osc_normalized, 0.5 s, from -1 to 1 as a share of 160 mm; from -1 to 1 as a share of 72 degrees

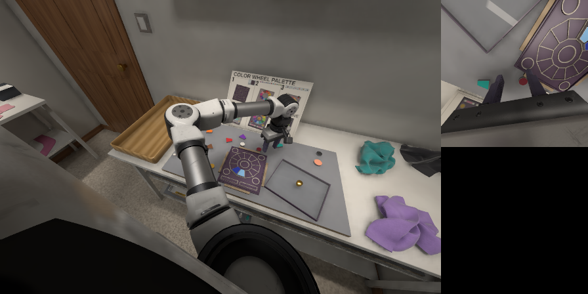R 747 39 841, -1 0 -100, -78 63 0, 47. Base. Camera 240 36 1361, 59 30 -75, 46 -89 0

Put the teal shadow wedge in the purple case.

[0.500, -0.223, -0.129, 0.003, 0.002, -0.327, 0.14, 0.000, 0.000, 0.000]
